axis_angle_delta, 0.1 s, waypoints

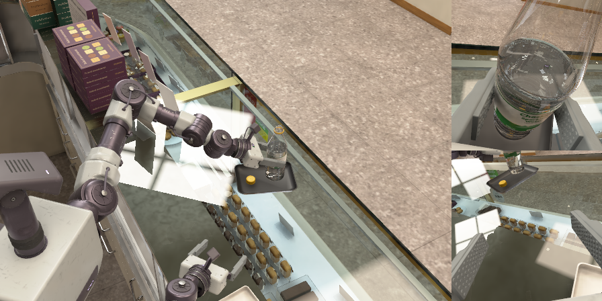R 409 255 133, 16 91 -37, 98 -17 0, 104. L 469 685 108, 79 44 -42, 48 -88 -1, 60. Camera 638 -494 1224, -21 70 -68, 96 29 0

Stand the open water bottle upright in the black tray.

right position: 0.0 0.0 0.0; rotation: -0.23 -0.11 0.97 0.4
left position: -0.1 0.0 -0.5; rotation: 0.48 -0.87 -0.15 0.1; gripper: 5.8
